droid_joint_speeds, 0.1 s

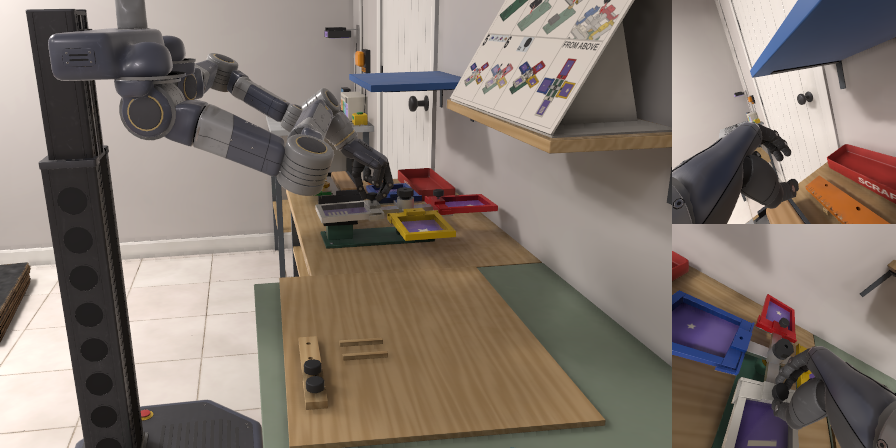R joints 11 70 -77 88 32 -99 84, 539 -15 110, 0 1 -100, 95 -31 0, 18, tips 14 29 124, 24 63 125, 6 62 125, -10 42 56, -22 42 51. L joints 64 90 -114 104 9 -82 137, 562 434 158, 60 28 -75, -28 -80 -53, 33, tips 15 -23 124, 24 -71 125, 7 -71 125, -10 -41 66, -21 -39 60. Torso joints 535. Base. Camera 228 -1477 517, 14 94 -31, 99 -16 -2

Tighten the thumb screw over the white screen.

[-0.54, 0.01, 0.33, -0.73, -0.04, -0.68, 0.96, 0.96, -0.004, -0.038, 0.012, 0.010, 0.017, 0.000, 0.000, 0.000, 0.000, 0.000, 0.000, 0.000, 0.000, 0.000, 0.000, -0.01, 0.00, 0.00, 0.01, 0.00, -0.01, 0.00, 0.65, 0.000, 0.000, 0.000, 0.000, 0.000, 0.000, 0.000, 0.000, 0.000, 0.000, 0.000, 0.000, 0.000, 0.000, 0.000, 0.000, 0.000, 0.000, 0.00]
